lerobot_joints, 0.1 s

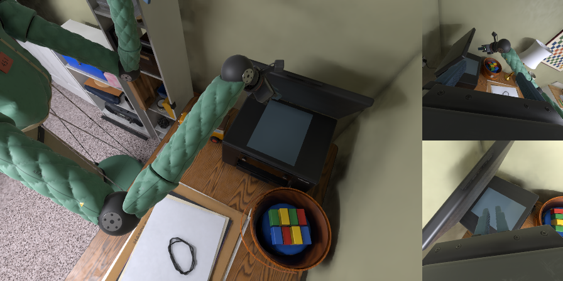R joints 57 45 -40 92 -137 74 31, 996 -390 555, 71 2 -70, 0 -100 -2, 15. L joints 46 -11 -14 123 -143 98 11, 714 -97 781, 54 -78 -32, -74 -62 25, 110. Torso joints 945. Camera 667 -797 1121, 11 47 -88, 96 -29 -4
{"right_j1.pos": 57.3, "right_j2.pos": 44.6, "right_j3.pos": -40.4, "right_j4.pos": 92.0, "right_j5.pos": -136.6, "right_j6.pos": 73.6, "right_j7.pos": 30.8, "right_grip.pos": 13, "left_j1.pos": 45.6, "left_j2.pos": -10.7, "left_j3.pos": -14.4, "left_j4.pos": 123.3, "left_j5.pos": -143.4, "left_j6.pos": 98.1, "left_j7.pos": 11.1, "left_grip.pos": 100, "t1.pos": 945.0}

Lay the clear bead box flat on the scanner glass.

{"right_j1.pos": 53.4, "right_j2.pos": 46.2, "right_j3.pos": -40.6, "right_j4.pos": 98.5, "right_j5.pos": -139.3, "right_j6.pos": 77.3, "right_j7.pos": 38.6, "right_grip.pos": 40, "left_j1.pos": 45.6, "left_j2.pos": -10.6, "left_j3.pos": -14.3, "left_j4.pos": 123.2, "left_j5.pos": -143.3, "left_j6.pos": 98.0, "left_j7.pos": 11.0, "left_grip.pos": 100, "t1.pos": 944.9}
